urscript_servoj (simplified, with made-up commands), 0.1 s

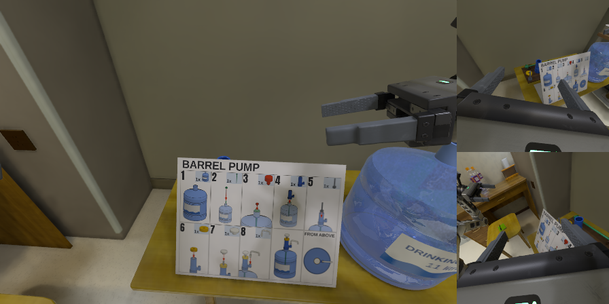R joints -14 69 54 138 -58 62 -7, 321 -216 1003, 52 79 -33, 81 -58 -11, 110. L joints 30 47 28 143 -89 92 2, 352 224 1004, 72 -60 -35, -68 -71 -18, 110. Torso joints 218. Base. Head -13 34. Camera 126 -20 1109, 80 -19 -56, -23 -97 0
right: servoj([-0.2366, 1.1990, 0.9399, 2.4042, -1.0082, 1.0877, -0.1185])
right: rq_move(0)
left: servoj([0.5181, 0.8118, 0.4919, 2.4901, -1.5595, 1.5982, 0.0425])
left: rq_move(0)
set_torso([0.218])
set_base([0.000, 0.000, 0.0000])
set_head([-0.2315, 0.5986])

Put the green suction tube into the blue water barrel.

right: servoj([-0.2360, 1.1981, 0.9402, 2.4005, -1.0066, 1.0908, -0.1214])
left: servoj([0.5181, 0.8118, 0.4898, 2.4899, -1.5612, 1.5974, 0.0425])
set_base([-0.001, 0.000, -0.0592])
